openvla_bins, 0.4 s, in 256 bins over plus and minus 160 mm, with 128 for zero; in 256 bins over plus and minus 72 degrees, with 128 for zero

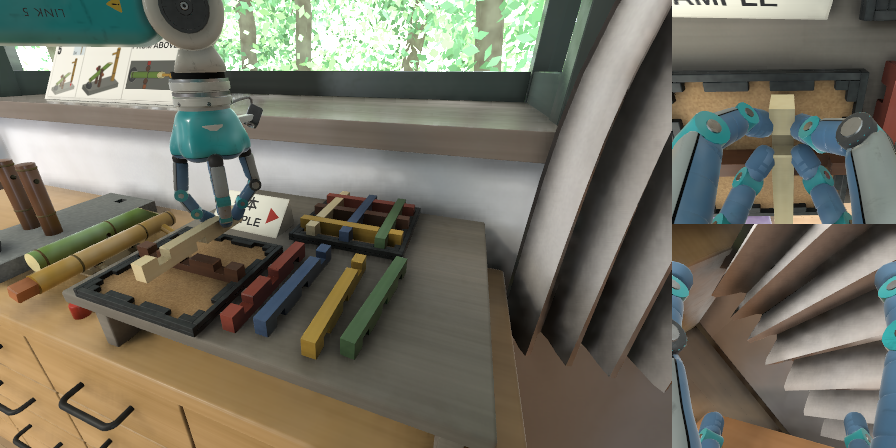R 344 36 239, 5 18 98, 99 8 -7, 126, tips 0 -73 123, 72 0 123, 0 72 123, -72 0 123. L -141 -13 405, 1 90 44, 92 -19 35, 16, tips 0 13 122, 17 0 122, 0 -16 122, -14 0 122. Base. Camera 316, 0 -90 -44

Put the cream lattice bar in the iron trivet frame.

128 128 128 128 128 128 255 128 128 128 128 128 128 128 128 128 128 128 128 81 124 144 128 127 128 3 128 128 128 128 128 128 129 128 128 128 128 128 128 128 128
